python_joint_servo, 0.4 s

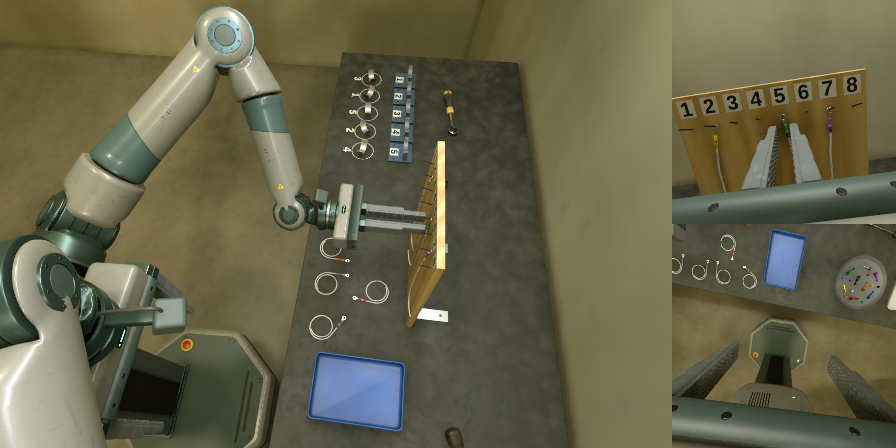R joints 118 10 -57 104 -51 115 -69, 362 0 1350, 0 0 -100, 0 -100 0, 128. L joints -53 131 25 129 -21 -71 -46, 707 324 1159, 100 -5 0, -5 -100 0, 18. Torso joints 719. Base. Camera 592 -57 1842, -7 47 -88, 100 8 -3
right.servo_j([2.055, 0.175, -0.999, 1.810, -0.885, 2.007, -1.203])
right.gripper.move(0.128)
left.servo_j([-0.926, 2.278, 0.433, 2.260, -0.361, -1.246, -0.800])
left.gripper.move(0.018)
torso.move(0.719)
base.move(0.000, 0.000, 0.000)

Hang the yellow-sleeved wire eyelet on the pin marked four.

left.servo_j([-0.848, 2.149, 0.347, 2.241, -0.457, -1.127, -0.798])
